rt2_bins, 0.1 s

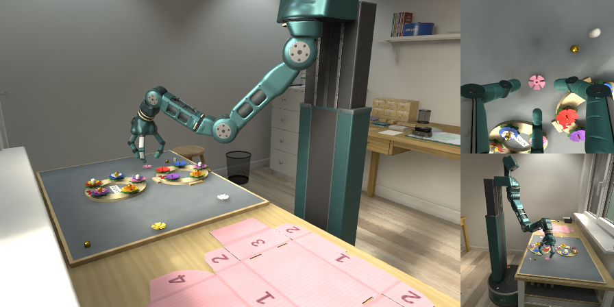R 444 -405 56, 0 0 -100, -45 89 0, 63, tips 0 -40 146, 34 20 146, -35 20 146. Base. Camera 892 741 416, -57 -77 -28, -81 59 0

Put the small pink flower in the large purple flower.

0 127 127 121 128 128 128 163 128 129 126 127 127 127 129 128 127 128 128 128
